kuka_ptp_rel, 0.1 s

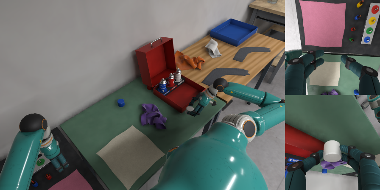R joints -25 69 44 135 -88 67 69, 321 -374 72, 38 36 -85, -68 73 0, 34, tips 0 -27 145, 12 24 146, -12 24 146. L joints 131 92 -94 106 -67 94 39, 449 335 239, 0 -1 -100, 100 0 0, 39, tips 0 29 146, 12 -28 147, -12 -28 147. Torso joints 427. Base. Camera -44 335 948, 53 -48 -70, -69 -72 -2

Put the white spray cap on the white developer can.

R: PTP_REL {A1 0.80, A2 1.56, A3 1.17, A4 -1.26, A5 -0.21, A6 0.32, A7 3.81}
R: GRIP(18.9)
L: GRIP(39.8)
